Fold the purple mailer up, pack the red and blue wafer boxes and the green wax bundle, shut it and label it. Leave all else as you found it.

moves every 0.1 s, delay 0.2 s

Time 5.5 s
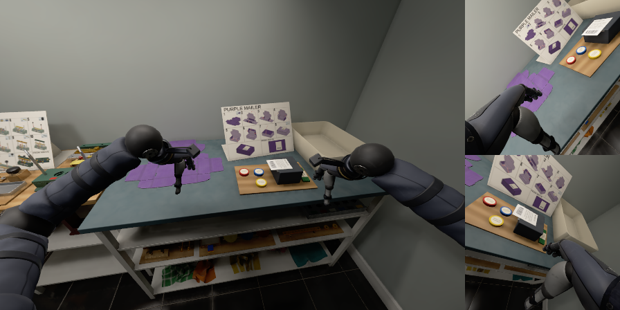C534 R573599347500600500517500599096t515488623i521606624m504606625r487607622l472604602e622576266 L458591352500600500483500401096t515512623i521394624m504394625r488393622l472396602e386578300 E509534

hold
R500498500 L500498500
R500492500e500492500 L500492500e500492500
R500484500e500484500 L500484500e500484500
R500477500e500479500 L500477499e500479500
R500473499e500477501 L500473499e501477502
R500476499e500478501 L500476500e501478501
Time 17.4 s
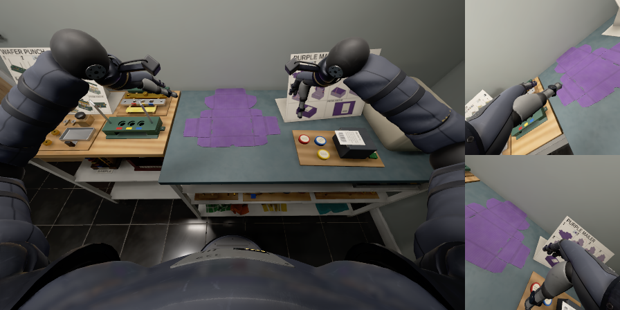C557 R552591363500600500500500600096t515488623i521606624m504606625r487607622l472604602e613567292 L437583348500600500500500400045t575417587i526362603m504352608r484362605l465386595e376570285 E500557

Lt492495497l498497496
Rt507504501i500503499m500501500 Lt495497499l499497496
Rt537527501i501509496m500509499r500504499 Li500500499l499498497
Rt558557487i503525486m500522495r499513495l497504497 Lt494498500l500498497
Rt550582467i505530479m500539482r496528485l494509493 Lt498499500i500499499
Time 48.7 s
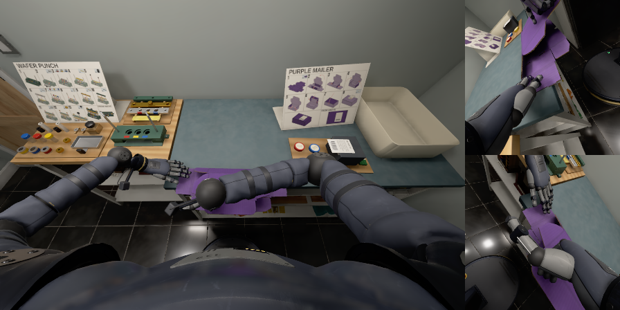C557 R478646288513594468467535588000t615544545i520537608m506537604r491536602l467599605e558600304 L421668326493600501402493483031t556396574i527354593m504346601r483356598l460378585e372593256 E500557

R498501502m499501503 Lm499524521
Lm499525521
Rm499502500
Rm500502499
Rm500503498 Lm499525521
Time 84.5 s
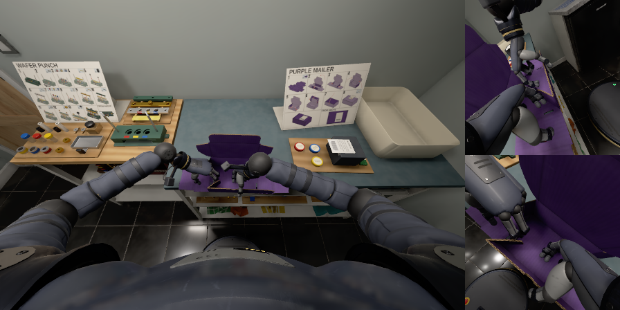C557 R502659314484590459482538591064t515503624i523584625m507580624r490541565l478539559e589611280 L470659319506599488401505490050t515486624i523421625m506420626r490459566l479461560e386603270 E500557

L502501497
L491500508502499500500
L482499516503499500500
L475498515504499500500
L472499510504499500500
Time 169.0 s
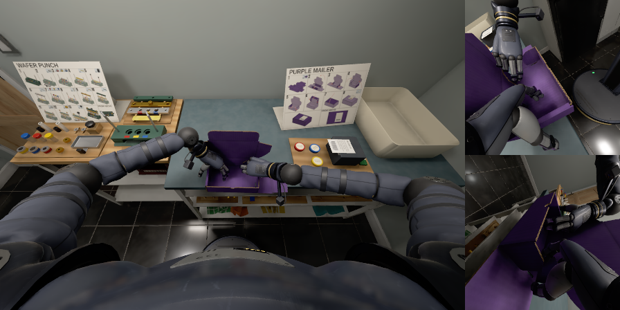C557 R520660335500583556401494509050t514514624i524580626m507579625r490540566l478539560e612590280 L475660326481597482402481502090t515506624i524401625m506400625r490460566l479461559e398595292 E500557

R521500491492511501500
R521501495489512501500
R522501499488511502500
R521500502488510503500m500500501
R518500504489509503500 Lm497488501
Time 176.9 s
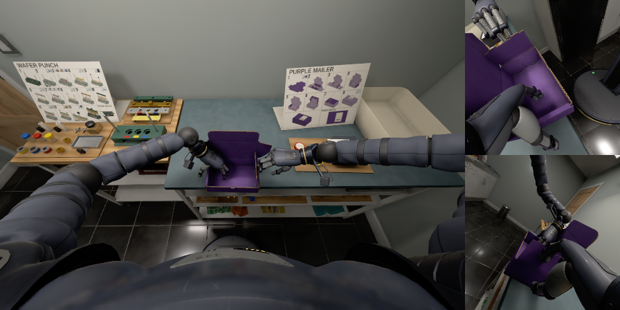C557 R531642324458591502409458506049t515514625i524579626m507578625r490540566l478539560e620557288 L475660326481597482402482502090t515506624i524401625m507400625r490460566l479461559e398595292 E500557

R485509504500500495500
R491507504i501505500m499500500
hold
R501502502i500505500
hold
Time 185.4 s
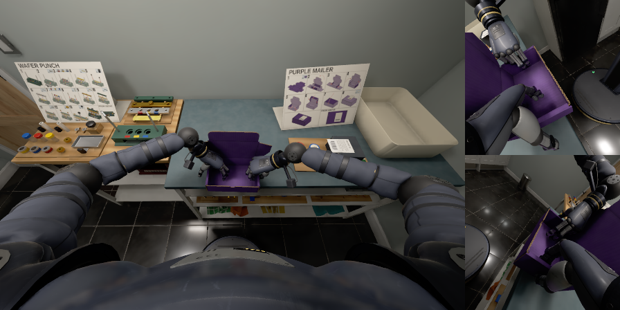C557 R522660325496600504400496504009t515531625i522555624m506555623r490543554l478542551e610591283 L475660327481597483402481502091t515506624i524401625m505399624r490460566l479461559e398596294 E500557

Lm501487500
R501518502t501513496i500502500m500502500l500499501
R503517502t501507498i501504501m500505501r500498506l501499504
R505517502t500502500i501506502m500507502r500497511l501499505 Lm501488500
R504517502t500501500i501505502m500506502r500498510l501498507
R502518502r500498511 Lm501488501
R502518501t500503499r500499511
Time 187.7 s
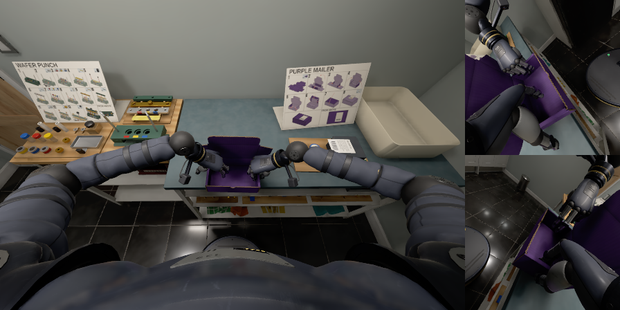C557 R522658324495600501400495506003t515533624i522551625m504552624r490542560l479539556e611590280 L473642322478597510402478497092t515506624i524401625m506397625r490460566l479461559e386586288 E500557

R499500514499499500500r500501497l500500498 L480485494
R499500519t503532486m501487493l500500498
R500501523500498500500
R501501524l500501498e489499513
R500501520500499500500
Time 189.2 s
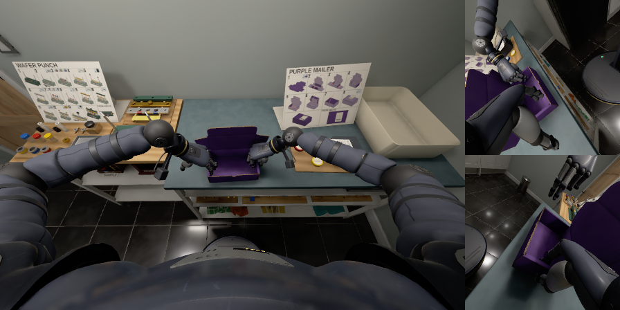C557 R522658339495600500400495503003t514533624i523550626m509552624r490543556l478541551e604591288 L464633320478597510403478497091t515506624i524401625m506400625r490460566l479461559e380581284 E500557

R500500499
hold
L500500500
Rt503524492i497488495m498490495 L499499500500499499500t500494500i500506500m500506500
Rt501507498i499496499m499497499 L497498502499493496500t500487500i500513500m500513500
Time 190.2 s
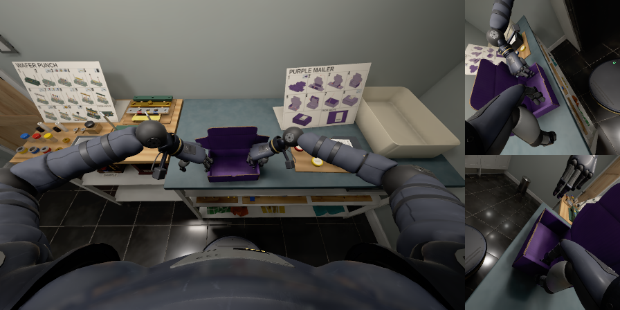C557 R522657338495600499400495503008t514529625i522551626m508554625r490543556l478541551e605590288 L462631321485599503403486478059t515491624i524418625m506416625r490460566l479461559e375580278 E500557

R503462489t501483500i501525498m499517500r500498506l501498505 L493495505498483492500t500498500m500503500
R508464488500502499500t501481500i501525499m499520500r500499504l500499504 L493496505498484493500t500499500i500502500
R523477493502508499500t500489500i500515500m499517500r500500503l500500502e524480484 L492496505498484493500t500486498i500506499m500507499r500499498l500499498
R538492500503515498500t500497500m499511500r500500502l500500502 L492496505497483493500t500496499i500502500m500502500r500499500l500499500
R543499507503518497500 L493496505497483493500t501487497i499507499m500506498r500500498l500500499
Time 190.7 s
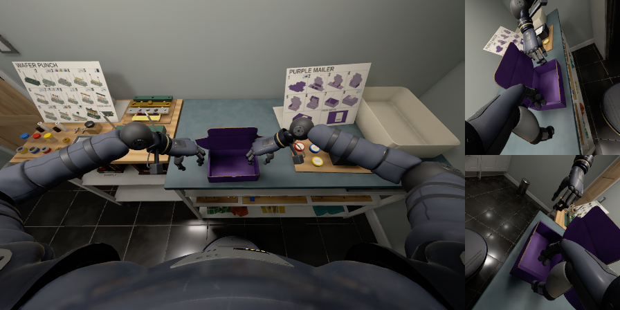C557 R525640333496600501400496505051t515511624i523579625m508575625r490541561l478540555e614581284 L458629323499600496413497450043t515483624i524424625m506425625r490460566l479461559e370578270 E500557

R542501512503518497500r500500502l500500502 L493496504498484493500t500505501i500498501m500497501r500500501l500500501
R540501518504518497500r500500502l500500502 L492496505498484492500
R538501522504519497500r500500502 L492497505498484492500l500500501
R536501527504519497500r500500502 L491497505498484493500
R535501530504518496500l501500501 L492497504497484493500i500499500
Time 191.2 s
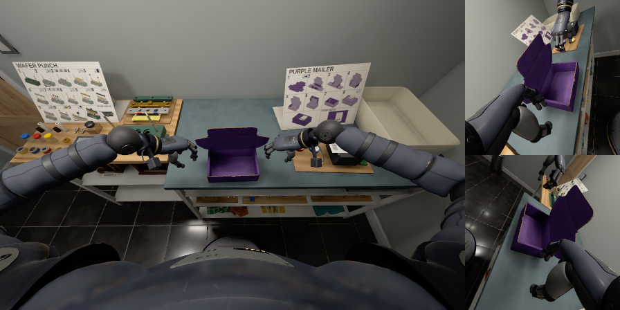C557 R545639338501600507406499534058t515510624i523583625m507583625r490541564l478539558e623576274 L455627326513599493431505428036t516478624i523427625m506427625r490460566l479460559e367576264 E500557

R534501531504518496500r500500501 L493496504497483493500
R533500531504518496500 L493496504498483493500
R533501531503518496500 L492496504498483492500
R533502531504518496500 L493498504498485493500
R533505530504519496500 L496499503498491496500
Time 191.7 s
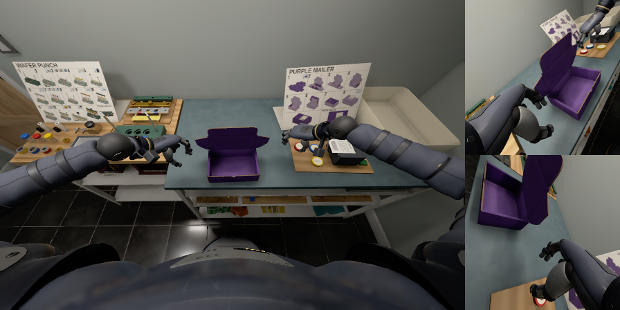C557 R565640354511599512423501564058t515510624i523583625m507583625r490541566l479539559e624574272 L451625328528596496457509410040t515481624i523425626m506426625r490459566l479461559e364574258 E500557

R530506526504517496500
R518504515502510498500 L500500500500500500500
R506502504501503499500
hold
hold
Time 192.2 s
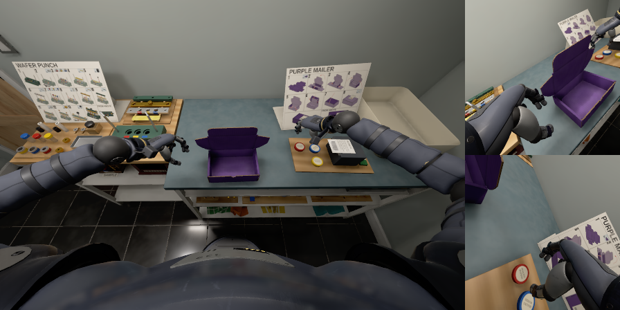C557 R581642368520597512446501584058t515510624i523583625m507583625r490541566l479539559e622577274 L450624329535594498471509405040t515481624i523425626m506426625r490459566l479461559e363573255 E500557

hold
R500503500
R500518499t500496500i500504500m500504500e498503502
R500534498
R500536498t500497500
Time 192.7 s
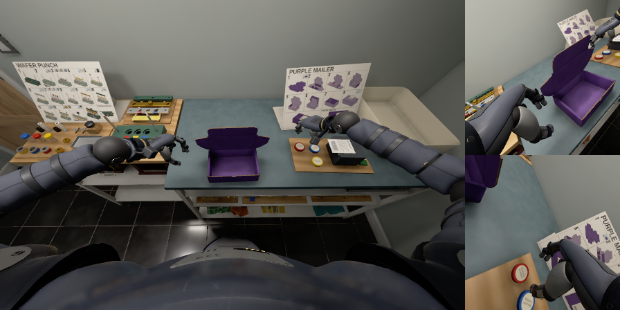C557 R581642368521597513446500584058t515510624i523583625m507583625r490541566l479539559e622577274 L450624329535594498471509405040t515481624i523425626m506426625r490459566l479461559e364573256 E500557

R500530498
R500524499
R500520499
R500512499
hold
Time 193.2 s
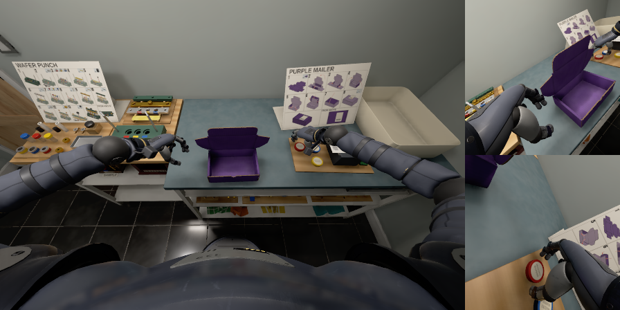C557 R581658367520597513446500584065t515507624i524587625m507587625r490541566l479539559e619582275 L450624329535594498471509405040t515481624i523425626m506426625r490459566l479461559e363573256 E500557

R500501500i501501501
hold
Rt500505500i501495500m500496500
Rm500495500
Rt500505500i500495500m500495500
Rt500505500i500495500m500495500
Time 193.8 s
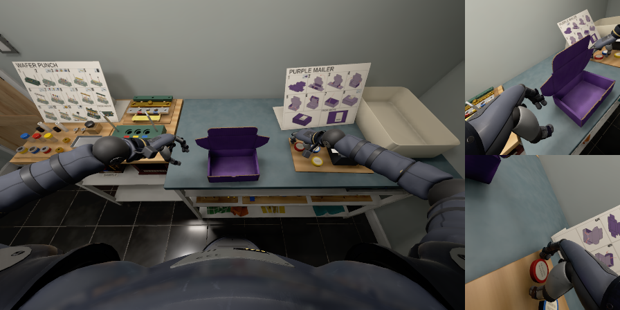C557 R580661367520597513446500584061t515509624i524585625m507585625r490541566l479539559e618584276 L450624329535594498471509405040t515481624i523425626m506426625r490459566l479461559e364573256 E500557

Rt500504500i500494500m500495500
Rt500504500m500495500
Rt500504500i500495500m500495500
Rt500504500i500495500m500495500
Rt500499500m500501500
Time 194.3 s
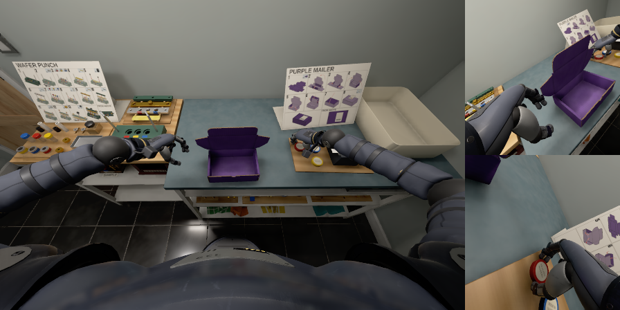C557 R580661367520597513446500584049t515515624i524580625m507578625r490541566l479539559e618584276 L450624329535594498471509405040t515481624i523425626m506426625r490459566l479461559e364573256 E500557

Ri500495500
hold
Ri500495500
hold
Ri500495500
Rt500502500i500499500
Rt500507500i500498500m500497500r500500499l500500499
Rt501512499i500495499m499495499r500500497l500500497
Rt501514498i500493499m499494499
Rt501512498r500500497
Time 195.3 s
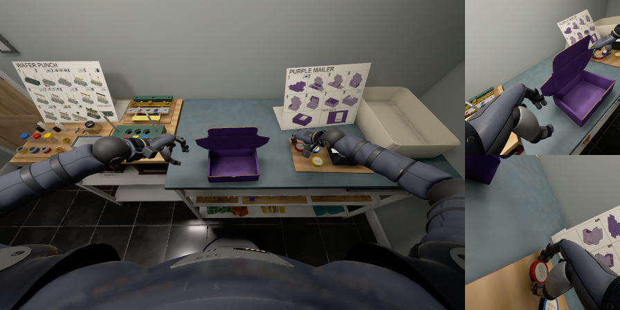C557 R580661367520597513446500584046t515515624i523575625m507578625r490541566l479539559e618584276 L450624329535594498471509405040t515481624i523425626m506426625r490459566l479461559e364573256 E500557

R501498499t501512498i499491499m500493499r500500497l501501498
R501493499l501501498
R501484500r500500497l500501498
R500475501
R500469500t500513498r499500497l500500498
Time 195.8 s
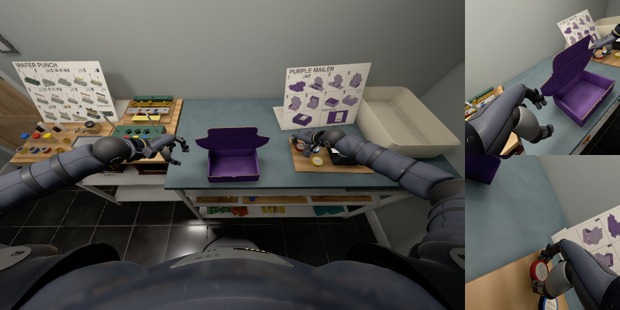C557 R581659367520597513446500584042t515517624i523574626m506576625r491541561l479540555e619582275 L450624329535594498471509405040t515481624i523425626m506426625r490459566l479461559e363573255 E500557

R499467500
R500478500r500501498l500501498
hold
R500500500
Rt501513498r499501499l500500499
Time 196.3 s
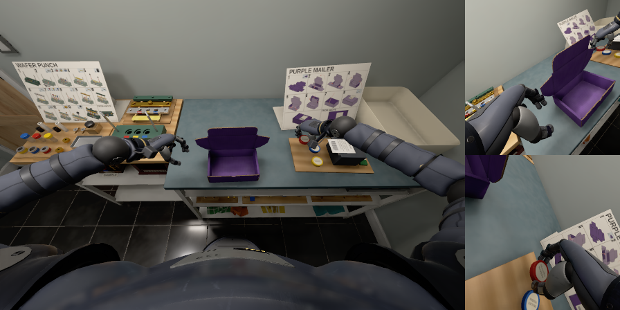C557 R581645367521597513446500584042t514517624i523573626m506576625r490541557l478541552e622578274 L450624329535594498471509405040t515481624i523425626m506426625r490459566l479461559e364573256 E500557

hold
hold
R485500485501494500500
R470501470502487500500
R463501463503485500500
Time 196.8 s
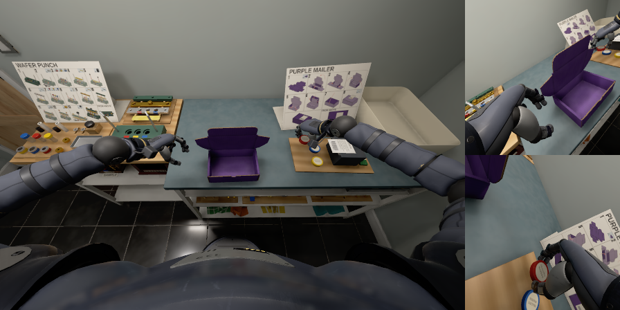C557 R580645367521597513445500583042t514517624i523573626m506576625r490542556l478541551e622578274 L450624329535594498471509405040t515481624i523425626m506426625r490459566l479461559e363573256 E500557

R462500465503485500500
R461500467503485501500
R459500470503486501500e500502497
R457499474503487501500
R455497477502487501500
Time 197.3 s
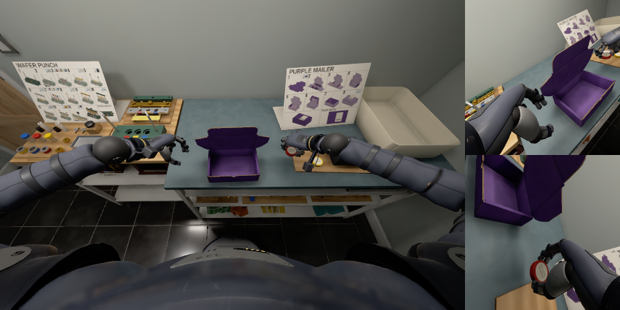C557 R557646347514596525423495563042t514517624i523573626m506576625r490542556l478541551e625578268 L450624329535594498471509405040t515481624i523425626m506426625r490459566l479461559e363573256 E500557

R454495480502488501500
R453493484502490500500
R452493489501491500500
R451494492500491499500
R450494494499491499500
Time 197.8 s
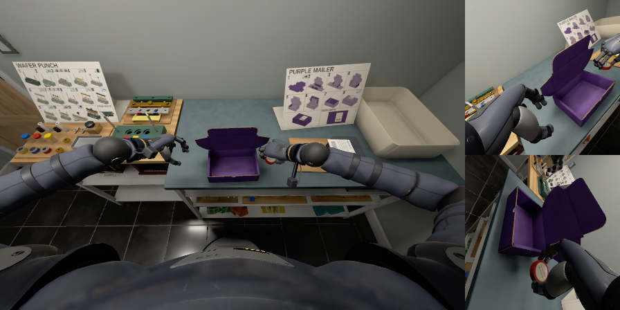C557 R534643338508595531412493547042t514517624i523573626m506576625r490542556l478541551e620584272 L450624329535594498471509405040t515481624i523425626m506426625r490459566l479461559e363573256 E500557

R449495496498492499500e469513531
R450497498497491498500
R450501498496490498500
R450504499495490498500
R454506501495490499500
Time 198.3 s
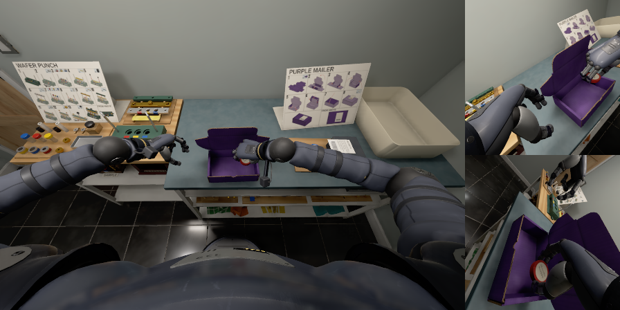C557 R507641336506596529405497532042t514517624i523573626m506576625r490542556l478541551e605592287 L450624329535594498471509405040t515481624i523425626m506426625r490459566l479461559e364573256 E500557

R471504501497493499500
hold
R501500499
hold
hold
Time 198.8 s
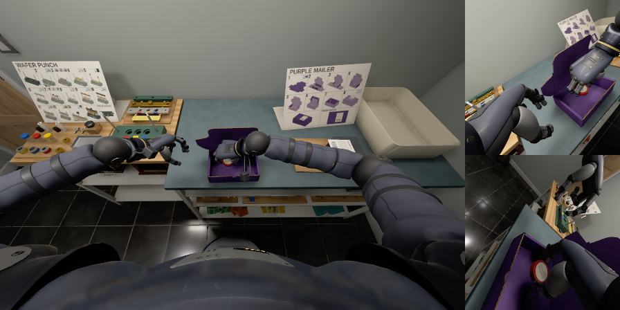C557 R492643335505597524402501520042t514517624i523573626m506576625r490542556l478541551e589594297 L450624329535594498471509405040t515481624i523425626m506426625r490459566l479461559e364573256 E500557

hold
R500516505499501500500
R501532509
R501536510500501501500
R501532510
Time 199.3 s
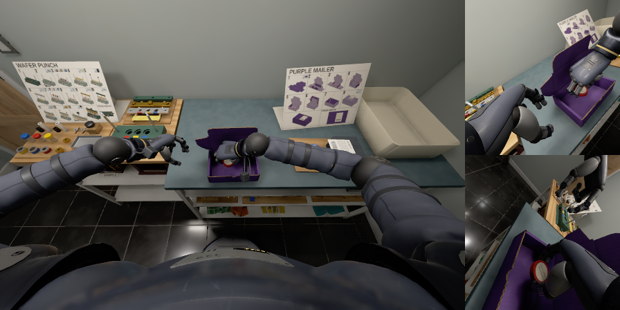C557 R492648337506597523402501521042t514517624i523573626m506576625r490542556l478541551e589595297 L450624329535594498471509405040t515481624i523425626m506426625r490459566l479461559e364573256 E500557

R501526508
R500519506
R499510503
hold
R501502500
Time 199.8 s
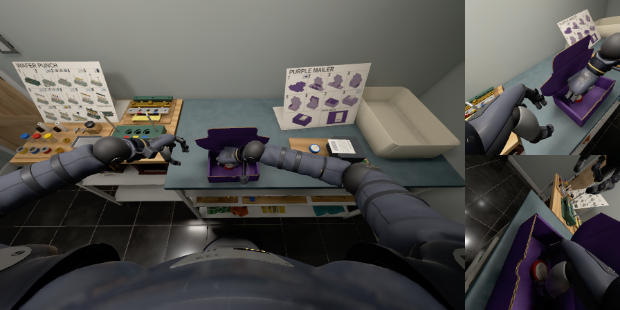C557 R492662341505597523402499522042t514517624i523573625m506575625r490542556l478541551e585600295 L450624329535594498471509405040t515481624i523425626m506426625r490459566l479461559e364573256 E500557

hold
Rt501510499i499494499m500496499r500501500
Rt500503500i500498500m500499500
Rt500499500i500501500m500501500r500499500
Rt500498500i500502500m500502500r500499500
Rt500497500i500504500m500504500
Rt500497500i500505500m500504500
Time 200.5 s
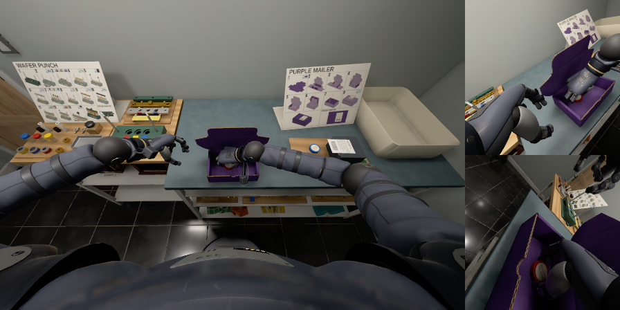C557 R492662341504597524402499522045t514515624i523574625m506577625r490541556l478541551e585600295 L450624329535594498471509405040t515481624i523425626m506426625r490459566l479461559e364573256 E500557

Rt501493500i500512500m500507500r500500503l500500503
Rt501496500i501513500r500499503l500499503
Ri501513500r500499507l501498506
Ri501509500l501499503
Rl500500503
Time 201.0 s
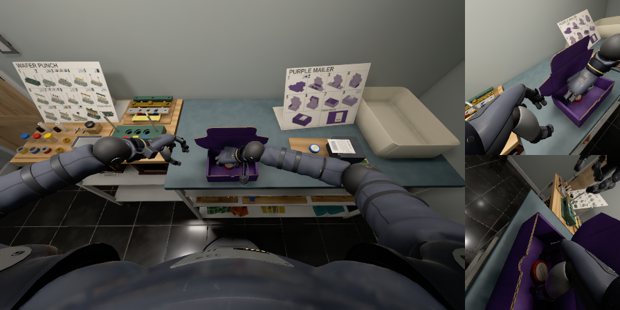C557 R492662341504597524402499522060t515509625i523584625m506584625r490541559l478541554e585600295 L450624329535594498471509405040t515481624i523425626m506426625r490459566l479461559e363573256 E500557

R500498500i501503500r500500502l500500502
R500494499i501501500r500500502
R500484495i501497500r500500502
R501474490i500495500l501500501
R501466487e510488504
